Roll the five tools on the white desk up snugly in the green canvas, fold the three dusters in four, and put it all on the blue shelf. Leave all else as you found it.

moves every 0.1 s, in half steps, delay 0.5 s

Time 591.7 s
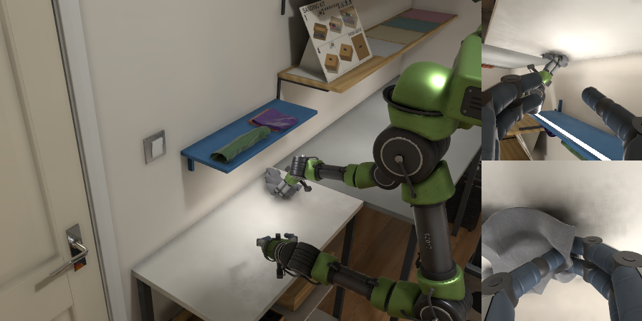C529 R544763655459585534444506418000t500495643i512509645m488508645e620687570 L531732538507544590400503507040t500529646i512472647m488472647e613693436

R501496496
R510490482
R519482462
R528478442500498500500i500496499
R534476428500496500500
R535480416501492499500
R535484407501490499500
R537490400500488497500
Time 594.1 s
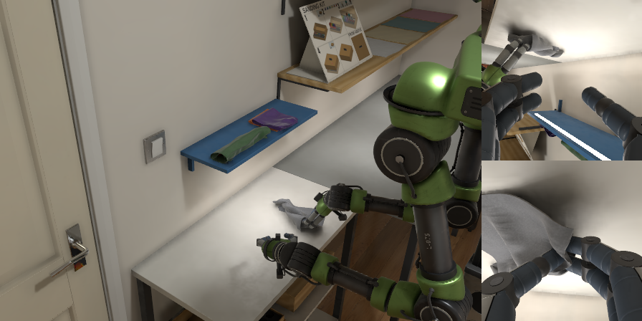C529 R566759593456586526464509407000t500495643i512508645m488508646e666699538 L531732538507544590400503507040t500529646i512472647m488472647e613693436

hold
hold
hold
hold
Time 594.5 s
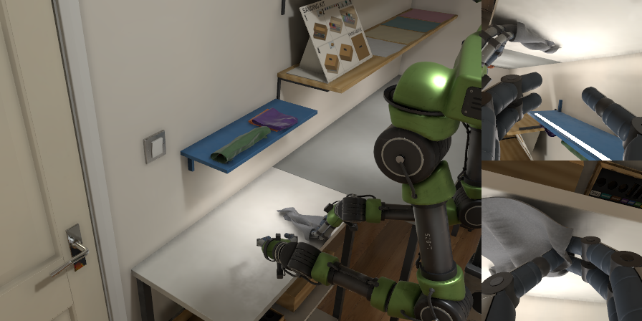C529 R572761581454586523469509405000t500495643i512508645m488508646e675698537 L531732538507544590400503507040t500529646i512472647m488472647e613693436

hold
R496500493499500501500
R490500484497502503500
R483500474494504506500
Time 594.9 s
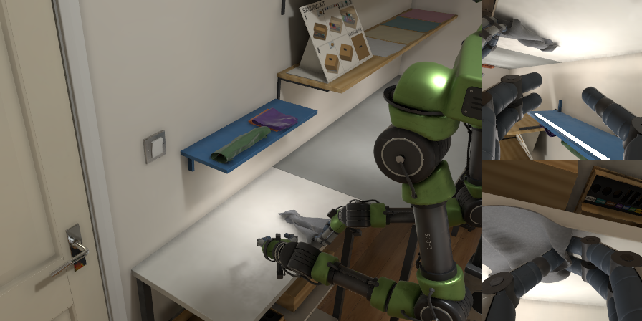C529 R573763579454586523470509405000t500495643i512508645m488508646e677698538 L531732538507544590400503507040t500529646i512472647m488472647e613693436

R478500466491504506500
R474498461490504507500
R471498459490504507500
R471498459489506508500
R471500459489506508500
R477500464
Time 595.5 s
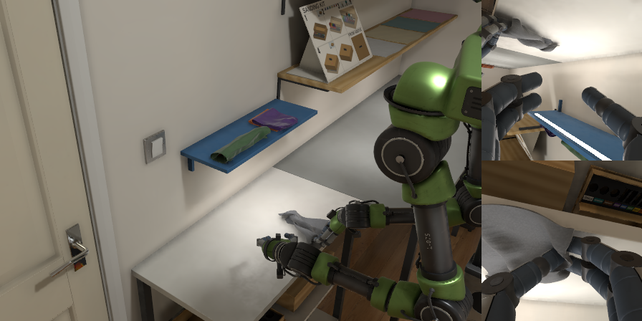C529 R572763577453586522468507405000t500495643i512508645m488508646e676698539 L531732538507544590400503507040t500529646i512472647m488472647e613693436

R481500471494504506500
hold
hold
R499498496
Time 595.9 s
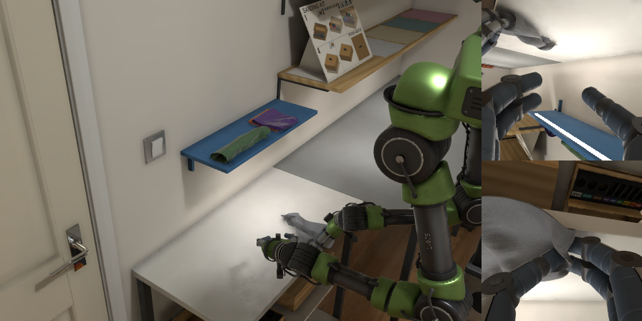C529 R567763570450585519466500406000t500495643i512508645m488508646e673698540 L531732538507544590400503507040t500529646i512472647m488472647e613693436

hold
hold
hold
R496500493
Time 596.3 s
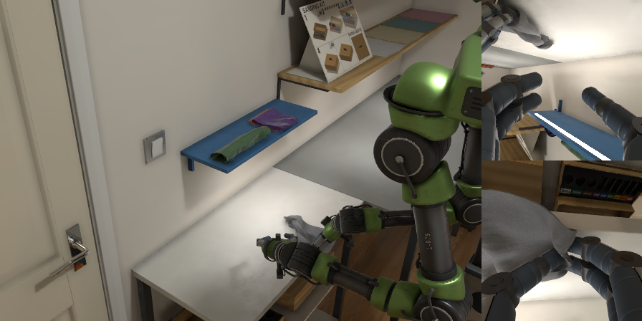C529 R564763566448584517464497407000t500495643i512508645m488508646e671699541 L531732538507544590400503507040t500529646i512472647m488472647e613693436

R490502484
R485502479
R483502474i500496498
Rt500502499i500498499m500497498
R492500489t500495501i500503500m500502500
Rt500491503i500505502m500506501
